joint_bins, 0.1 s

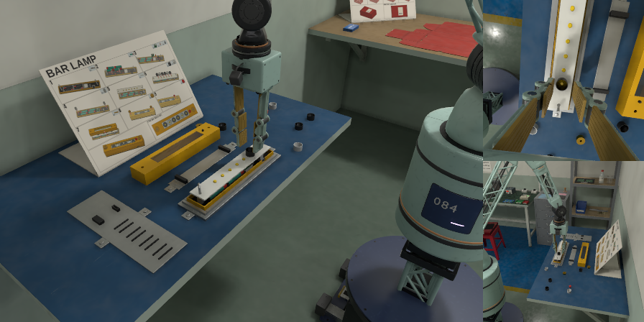R joints 57 30 127 0 23 -57, 351 -494 866, 0 0 -100, 0 -100 0, 40. Torso joints 47. Base. Camera 1061 3 1408, -66 -49 -58, -59 80 0

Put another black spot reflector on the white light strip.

135 129 123 128 132 121 58 128 128 128 128
